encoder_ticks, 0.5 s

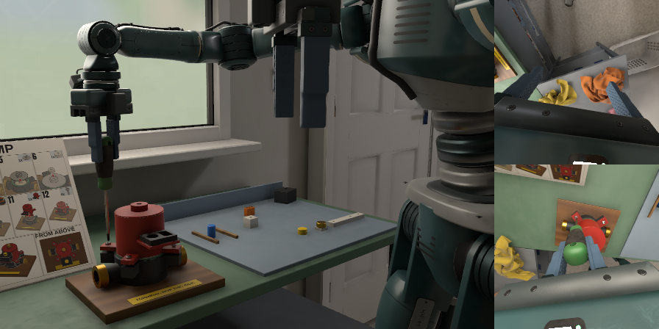R joints 80 24 -79 58 78 -91 -111, 600 -188 256, 0 0 -100, -58 -81 0, 31. L joints 102 72 -90 127 100 -97 56, 345 282 365, 0 0 -100, 0 100 0, 110. Torso joints 492. Base. Camera 451 739 393, -12 -98 -17, -99 13 0
2960,2317,1153,2707,2940,1007,782,31,3214,2867,1025,3496,3189,943,2685,110,492,0,0,2048

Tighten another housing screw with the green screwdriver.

2955,2315,1148,2703,2939,1017,853,22,3214,2866,1025,3495,3190,943,2685,110,492,0,0,2048
